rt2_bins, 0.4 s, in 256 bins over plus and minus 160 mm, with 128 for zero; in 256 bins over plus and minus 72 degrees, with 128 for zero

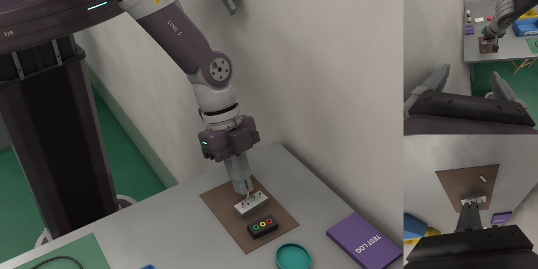R 489 140 874, 45 -3 -89, 5 100 -1, 3. L 212 289 1058, 78 -8 -62, -27 -94 -22, 94. Camera 886 -244 1470, -61 45 -65, 62 79 -3

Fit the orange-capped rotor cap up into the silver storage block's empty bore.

0 128 129 120 129 127 129 255 128 128 128 128 128 128 0
